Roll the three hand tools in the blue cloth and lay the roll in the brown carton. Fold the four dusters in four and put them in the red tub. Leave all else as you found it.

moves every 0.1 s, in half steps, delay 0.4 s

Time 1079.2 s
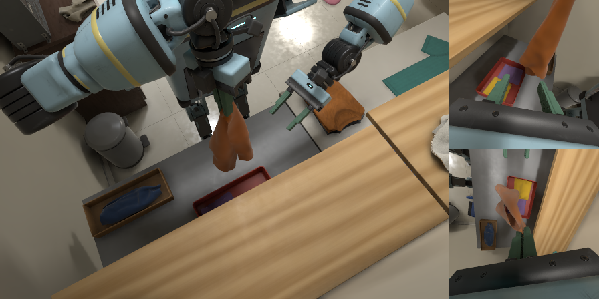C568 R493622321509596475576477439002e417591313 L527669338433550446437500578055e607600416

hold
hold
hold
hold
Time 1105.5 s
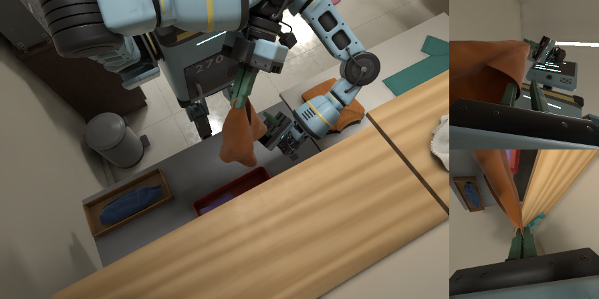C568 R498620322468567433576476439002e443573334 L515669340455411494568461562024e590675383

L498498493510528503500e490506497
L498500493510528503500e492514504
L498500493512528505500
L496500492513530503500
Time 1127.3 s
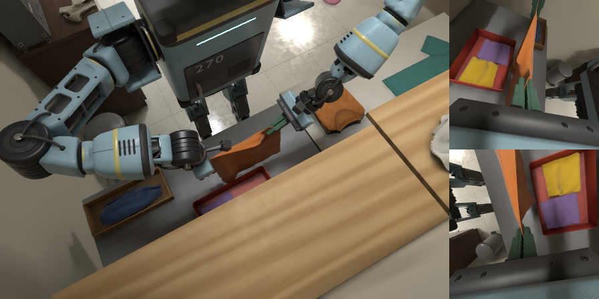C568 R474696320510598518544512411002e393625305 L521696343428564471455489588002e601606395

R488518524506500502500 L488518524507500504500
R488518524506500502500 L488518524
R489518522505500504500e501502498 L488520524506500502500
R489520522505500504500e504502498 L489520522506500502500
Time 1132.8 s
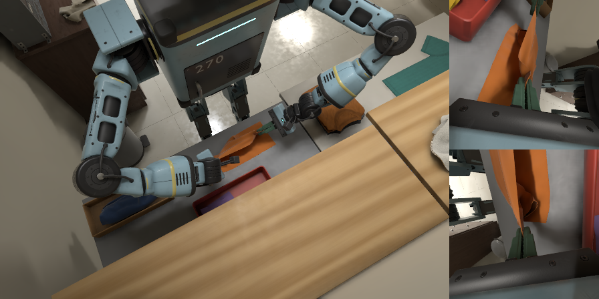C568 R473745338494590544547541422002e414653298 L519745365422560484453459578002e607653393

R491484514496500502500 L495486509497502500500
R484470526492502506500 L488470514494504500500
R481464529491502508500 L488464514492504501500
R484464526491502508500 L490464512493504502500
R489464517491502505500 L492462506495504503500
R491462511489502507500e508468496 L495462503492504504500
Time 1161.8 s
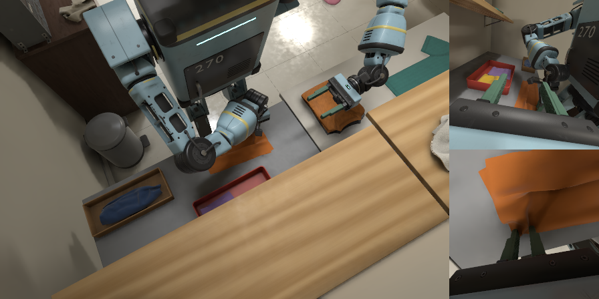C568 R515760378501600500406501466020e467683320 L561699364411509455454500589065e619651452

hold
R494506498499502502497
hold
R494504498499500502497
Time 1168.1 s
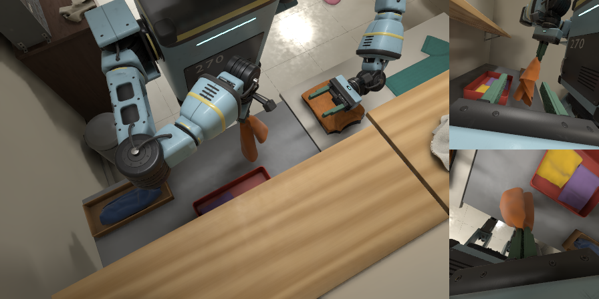C568 R502691353502600496468496405002e448633300 L562696364411492455455500589065e619654450

R502442486494474498500 L490492494494500513500
R503440484494472498500 L490492494495500512500
R506440484491472498500 L489492491494500513500
R506440487491472498500 L489492491493500512500
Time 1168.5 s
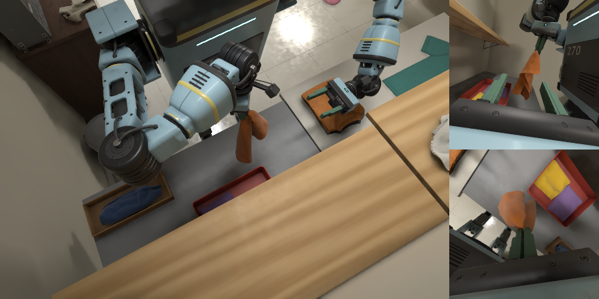C568 R502680350504600491487492401002e445625300 L560695363412483455455500589065e619657447

R507440488492472501500 L488490493493502515500
R509438486490474502500 L486488491493502515500
R509438486490474502500e496460515 L483490489491502516500
R509436486489472501500e485446518 L482488487493502518500
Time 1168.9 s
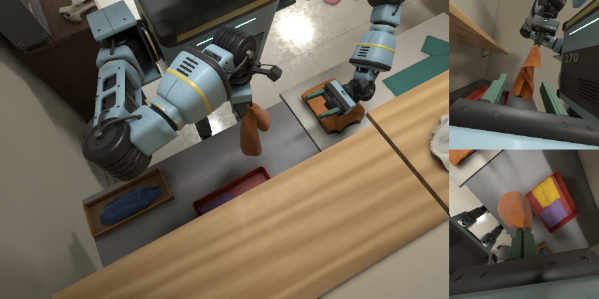C568 R503666346509599488507487401002e441618301 L558693361414473456455500589065e619660444

R509436489489472501500e489450519 L480488486494504516500
R509438489490474502500e490454521 L480488486493504515500
R510438488490474502500e486452522 L480486483491502516500
R510438488489474501500e489458522 L480486483493502518500
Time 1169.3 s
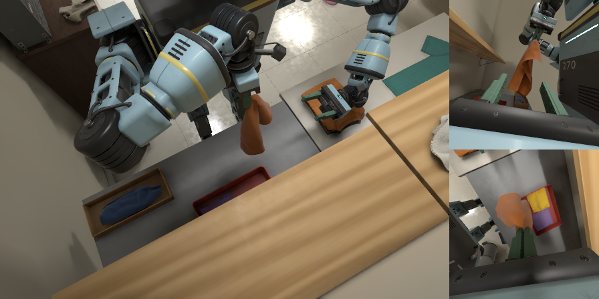C568 R505651343512598482530480407002e440611303 L555690359418459460456500590065e618665439

R512440489489474501500e488458524 L479488485493502518500
R512440492489472501500e491458526 L479484482491502516500
R511444491490472502500e496474517 L479488485493502515500
R511444491489474501500e493474518 L480488483493502515500
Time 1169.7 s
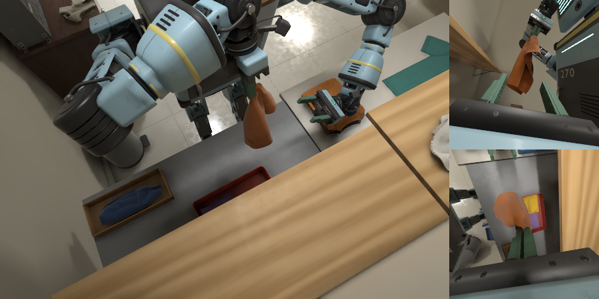C568 R507637341515596478549473417002e438600308 L550687356423447465459500591065e616670432

R512446492487474503500e492466525 L480488483493504518500
R512448492485476503500e501470524 L480488486493504518500
R514450493485476503500e505478519 L482488485493504518500
R515452492483476501500e499472526 L480488483495504519500
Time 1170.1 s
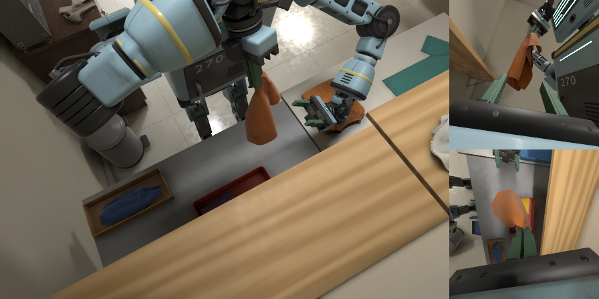C568 R509624338519595474566468432002e436592313 L546685352429436469460500592065e613675426

R516454493482476503500e500470528 L480490483495504519500
R517450496482476503500e505472528 L482486485493502518500
R517452496483476504500e510480522 L482488485493502518500
R518456494485478503500 L480490483495504519500
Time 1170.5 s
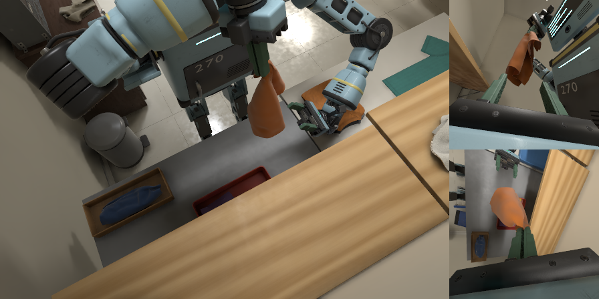C568 R511613337522592468576464447002e436585318 L542682349437427475463500593065e608681418

R521456497483476501500 L479488482493504518500
R520458498483476501500 L480488483493504518500
R518460500483476501500 L480490483495504519500e469518466
R518462500485478503500 L482490485494502516500e470514467
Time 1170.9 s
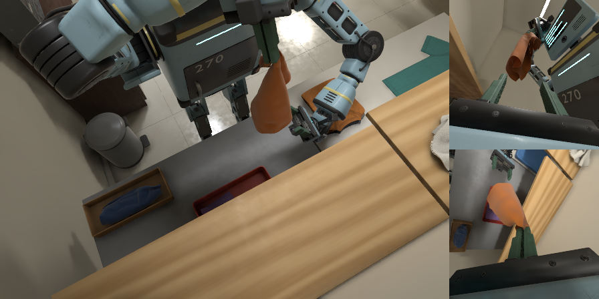C568 R516601335526588461587460470002e437580323 L537679345449416481466500594065e602687412

R513478500490488502500 L488494490497502510500
hold
hold
R500500500
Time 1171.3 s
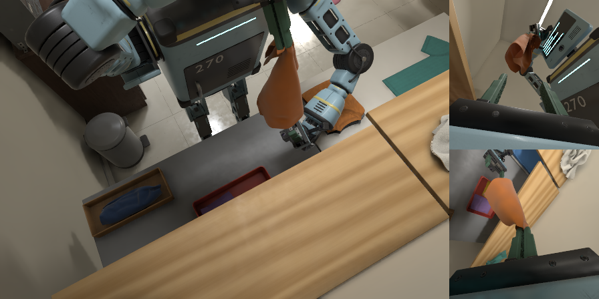C568 R520592335533583455591459491002e439578326 L533677341460409487469500595065e595692404

hold
hold
hold
R500500500
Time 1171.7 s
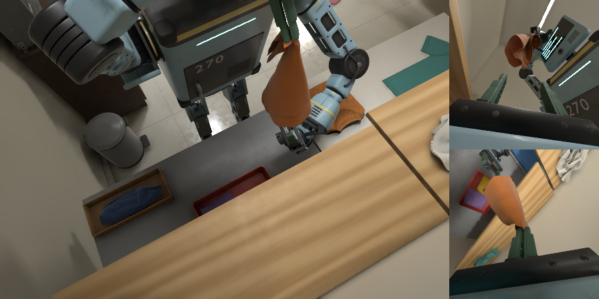C568 R522589335535582454592460498002e441577327 L531676340465407488470500595065e592693402

hold
hold
hold
hold
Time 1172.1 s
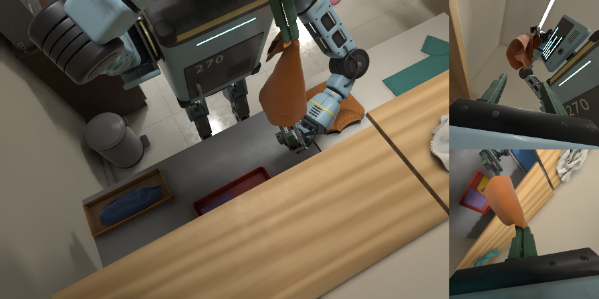C568 R522589335535582454592460497002e441577327 L531676340464407488470500595065e592693402

hold
hold
hold
hold
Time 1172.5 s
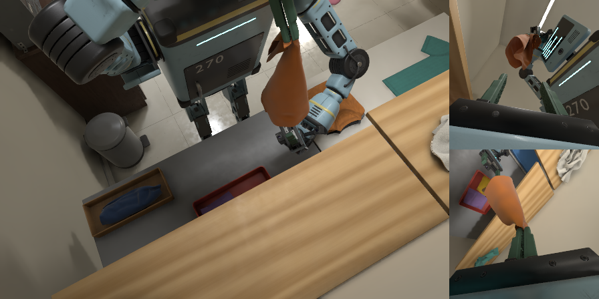C568 R522589335535582454592460497002e441577327 L531676340464407488470500595065e592693402

hold
hold
hold
hold
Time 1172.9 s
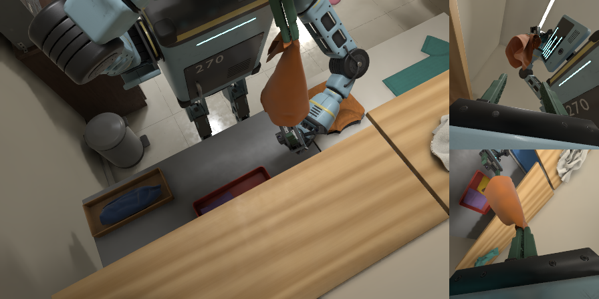C568 R522589335535582454592460497002e441577327 L531676340464407488470500595065e592693402

hold
hold
hold
hold
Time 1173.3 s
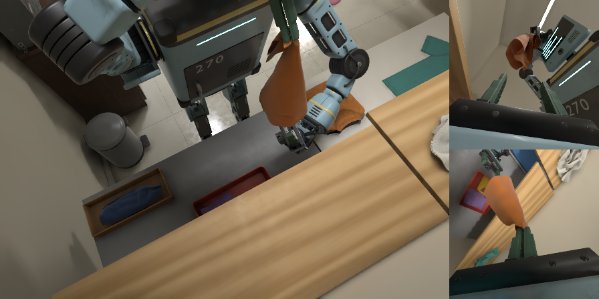C568 R522589335535582454592460497002e440577327 L531676340464407488470500595065e592693402

hold
hold
hold
hold
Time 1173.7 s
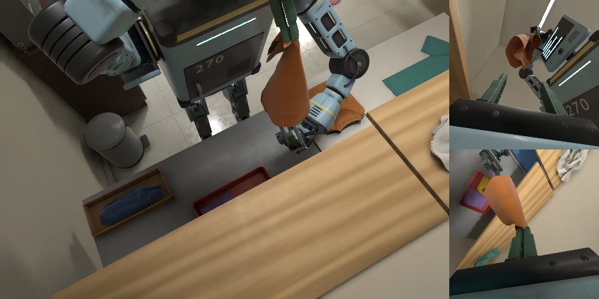C568 R522589335535582454592460497002e440577327 L531676340464407488470500595065e592693402

hold
hold
hold
hold
L495496496499510504500
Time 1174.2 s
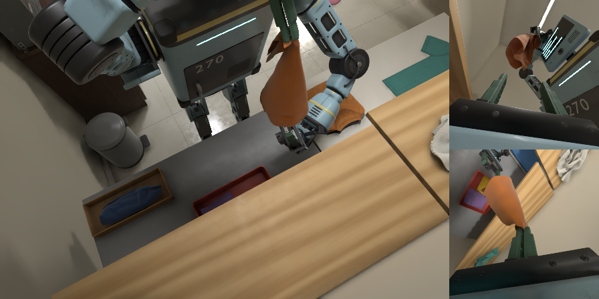C568 R522589335535582454592460497002e440577327 L531676340464407488470500595065e592693402

L490492494498522509500
R498500499500498500500 L485490493498526512500
L488490493500526513500
R500500500 L490490494500526513500
L487490494498526512500
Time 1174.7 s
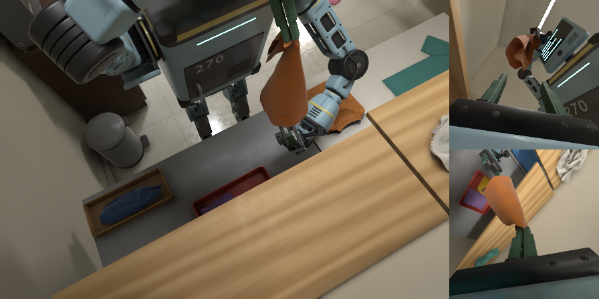C568 R522589335535582454592460497002e441577327 L531675340466406491475500597065e592693401

L487488494498526512500
L487488494499526510500
L487490494501526511500
L488490493503526513500e475512492
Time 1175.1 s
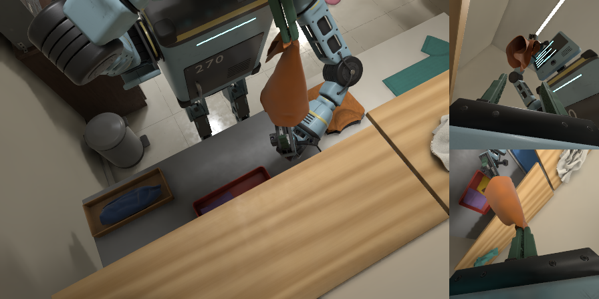C568 R522589335535582454592460498002e440577327 L528673338474404498495499600065e586694395

L488488493504524511500e477514496
L487488494504524511500e478514498
L485486496504526511500e474516499
L485488496504526511500
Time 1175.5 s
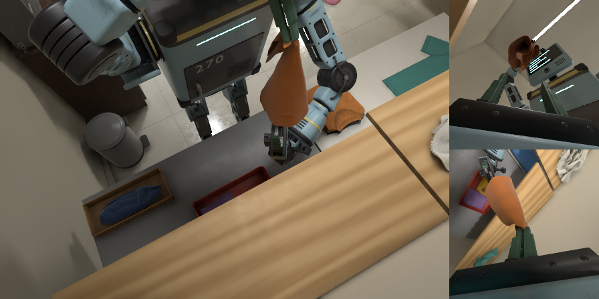C568 R522589335535582454592460498002e440577327 L525671337482402503515500599065e581694390

L487486494504526511500
L488490495502524510500e481508495
L491492498502514507500e487510500
Le496504502
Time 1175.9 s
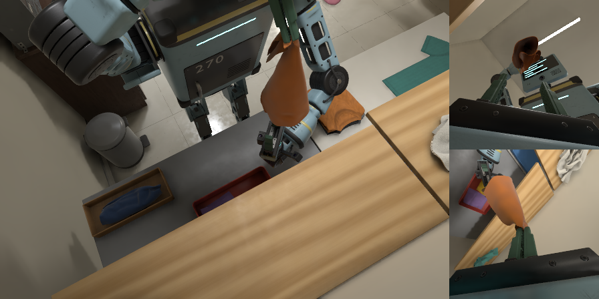C568 R522589335535582454592460498002e440577327 L522668336491400502534499594065e575698390

L500498500500500500500
hold
hold
hold
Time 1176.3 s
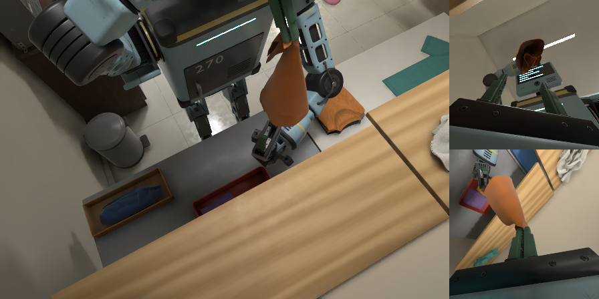C568 R522589335535582454592460498002e440577327 L519666335497400501547500588065e571699388

hold
hold
hold
hold
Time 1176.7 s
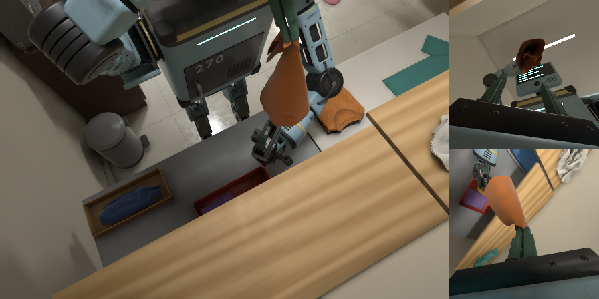C568 R522589335535582454592460498002e440577327 L520666335497400501547500588065e571699388

hold
hold
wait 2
L498488496500490500500
L498474493500480500500
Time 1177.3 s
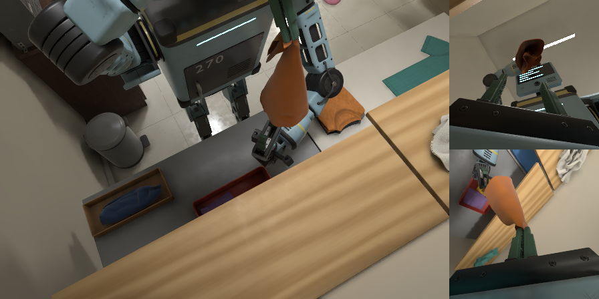C568 R522589335535582454592460498002e440577327 L520666335497400501547500588065e571699388

L496468492500476500500
L496468492500478500500
L497468495500482500500
L498468496500486500500
L500470497
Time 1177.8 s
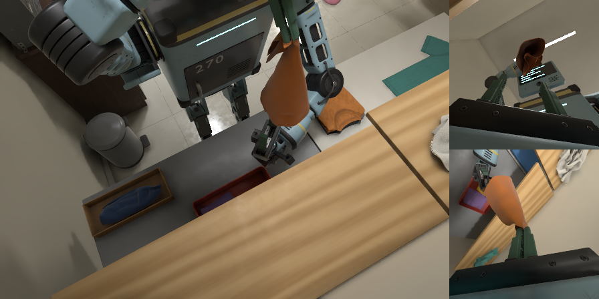C568 R522589335535582454592460498002e440577327 L519663334497400501540500592065e572699388

L498470499
L498468499
L498468499
L498468499
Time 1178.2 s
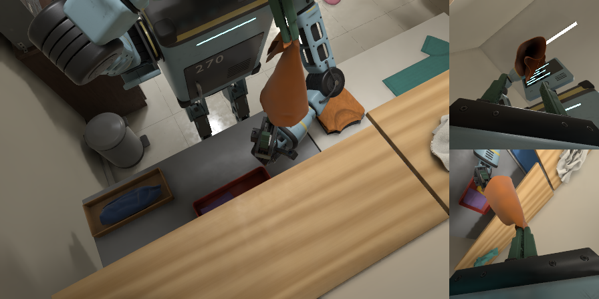C568 R522589335535582454592460498002e440577327 L519656333497400501527500596065e572698388

L500470500e511486493
L500482500
hold
L500500500
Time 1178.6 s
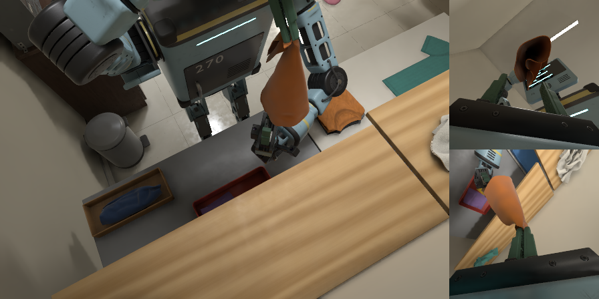C568 R522589335535582454592460498002e440577327 L518649332497400501526500596065e574696387

hold
L500500500500500500494
L503496500
L504492501500500500494
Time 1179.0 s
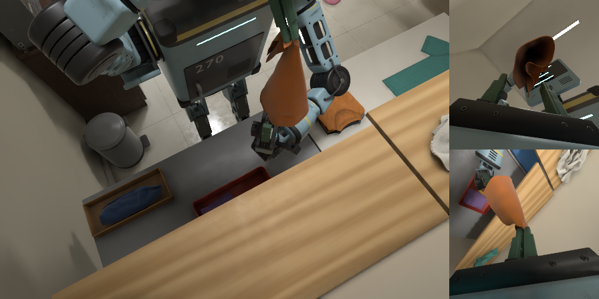C568 R522589335535582454592460498002e440577327 L518645332497400501526500596065e575694386

L503492500
L501498498500500500494
L500500500
hold
hold
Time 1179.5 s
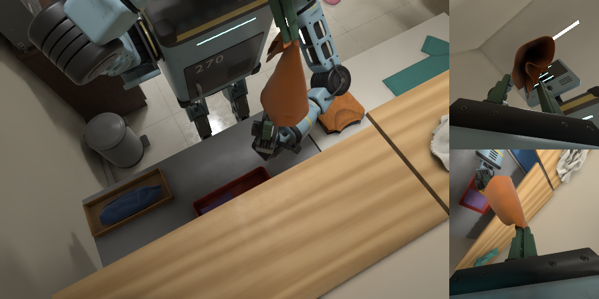C568 R522589335535582454592460498002e440577327 L519644333497400501526500596054e576694386

hold
L500500500500500500494
hold
L500500500500500500494
hold
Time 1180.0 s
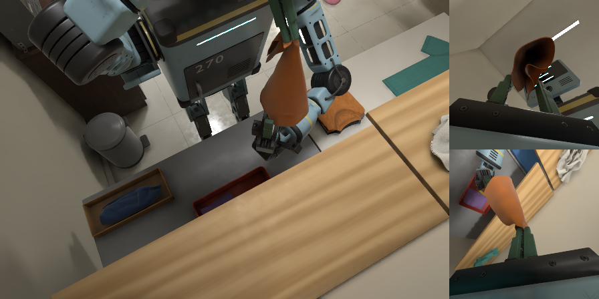C568 R522589335535582454592460498002e440577327 L519644332497400501526500596048e576694386

L500500500500500500494
hold
L500500500500500500495
hold
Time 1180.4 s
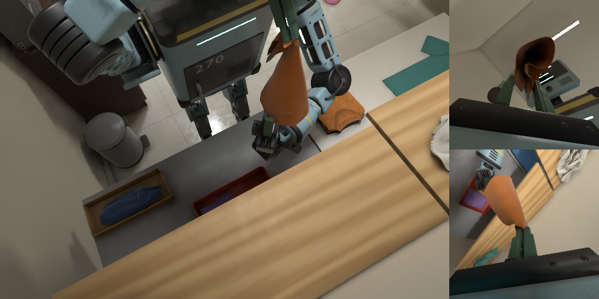C568 R522589335535582454592460498002e440577327 L519644332497400501526500596036e576694386

hold
hold
hold
hold
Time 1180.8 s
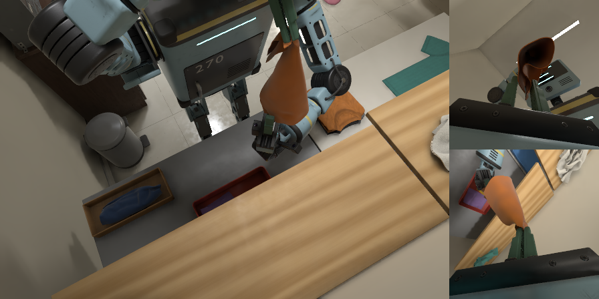C568 R522589335535582454592460498002e440577327 L519644332497400501526500596025e576694386

L500500500500500500494
hold
L500500500500500500494
hold
L500500500500500500496
hold
L500500500500500500497
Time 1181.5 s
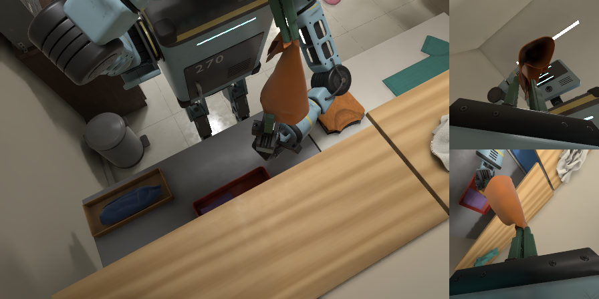C568 R522589335535582454592460498002e440577327 L519644332497400501526500596013e576694386

hold
hold
hold
L500500500500500500497
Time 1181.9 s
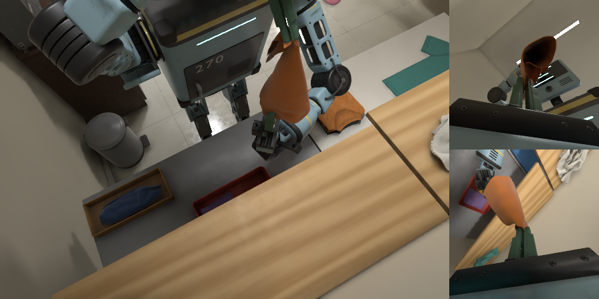C568 R522589335535582454592460498002e440577327 L519644332497400501526500596003e576694386

hold
hold
L500500500500500500504
hold
hold
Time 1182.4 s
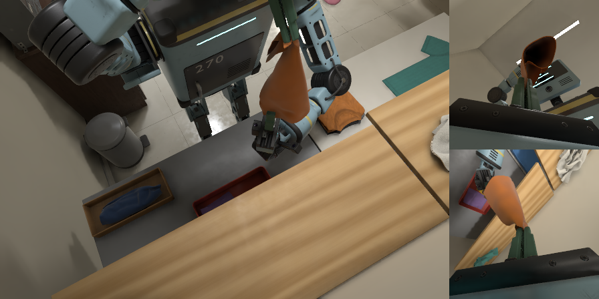C568 R522589335535582454592460498002e440577327 L519644332497400501526500596003e576694386

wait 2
R487504494507502498500 L499496504499492489500
R473508488517502496500 L499494507500486479500
R466510485521502494500 L498494506501484474500
R466514485519504495500 L496494507501484474500
R468512489518504494500e463516479 L498494509499484476500
R469512490518502494500 L498494509499484476500
R471514488519502495500 L496494507499484476500
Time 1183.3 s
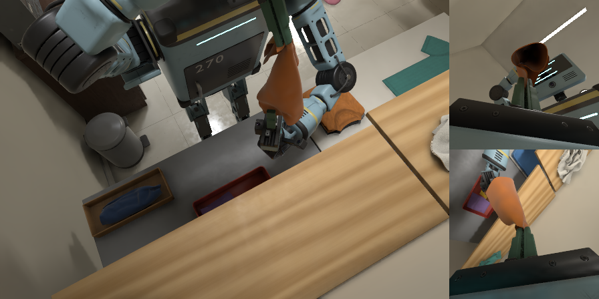C568 R519590334536584458591458495002e437579325 L519643333489401501521498598003e579693387

R469516487519502495500 L496494505501484474500
R469514487519502495500 L497496503501484474500
R471514488519502495500 L498496506499484476500e537470518
R472516490519504495500 L498494506499484476500
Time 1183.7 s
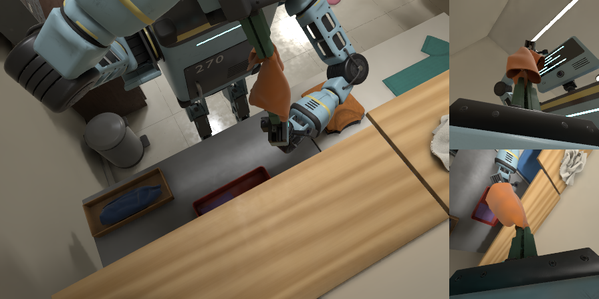C568 R512593331539587470589456487002e429583319 L518641335471404498508495600003e588689391

R472516490519504495500 L496494505499484476500
R472516490518502494500 L496496505499484476500
R472518490518502494500 L496496502499484476500
R472518490519502495500 L497496500501484474500
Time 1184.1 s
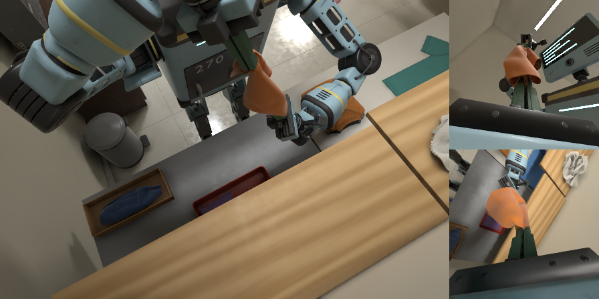C568 R504596328542589484586455477002e422590314 L517640336452413493493495600003e596683396

R473516488519504495500 L496496502502486476500
R475518489521504494500e460530492 L496496502504486477500
R474518491521502494500 L496496499506486477500
R469518490519502495500 L494496498509486476500
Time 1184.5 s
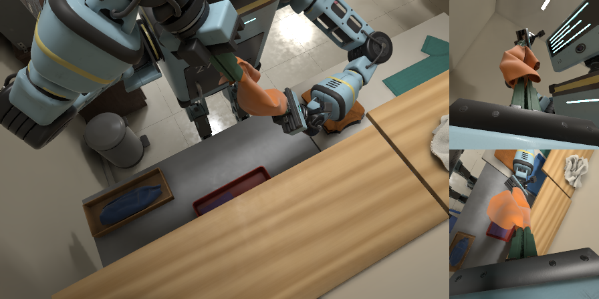C568 R498600325546589495584455469002e414597310 L516639337438423486480498598003e603678400

R471520488519504495500 L495498496512488476500
R471522488519504495500 L497496497512488476500
R469522487518502494500 L496496499512486476500
R469522487518502494500 L496496499512486476500
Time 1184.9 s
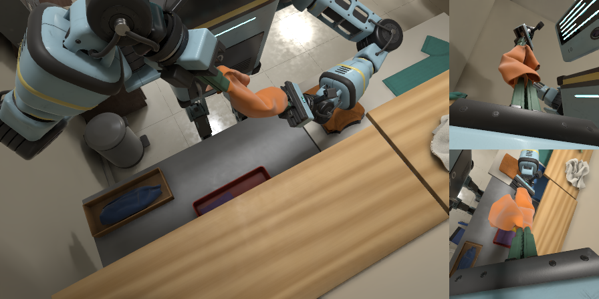C568 R493603324549587506581457461002e406603308 L516638337428434478471499596003e608671406

R469524490519502495500 L498496499512488476500
R472526490521502494500 L500496497511488478500
R473526488521504494500 L498498496511486478500
R475526489519504495500 L497498497512486476500
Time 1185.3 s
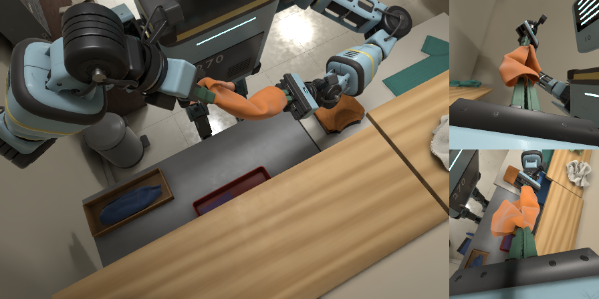C568 R486608321553583518579460453002e397612307 L515638337421450465461496592003e613665411

R478526492519502495500 L498498499512486476500
R481528495519502495500 L501500498512486476500
R485528496519504495500 L501502498511488478500
R488530498518504494500e467522517 L501504498511488478500
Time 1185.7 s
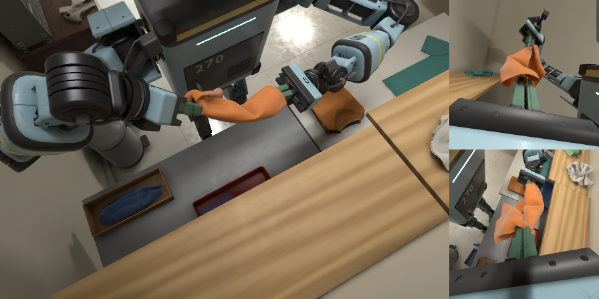C568 R479614318558576530575465445002e389620308 L514637336418471452450496587003e616660415

R493532499519502493500 L501504498512488476500e502482494
R497532500521502494500 L500504500515492476500
R500534503519504495500 L500508500516498477500
R500536503518504494500 L500508500516502477500e503408500
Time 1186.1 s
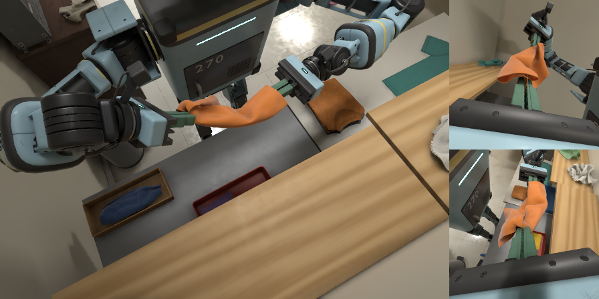C568 R475620317561569539573471438002e382627310 L514637336419490442442499581003e617655416

R500542503518502494500 L502510501518502476500e498408499
R500544503518502494500 L502508501518502476500e495424496
R500548503519502495500 L502510501519502477500e492444491
R500546503519504495500 L503506503516502477500e489452491
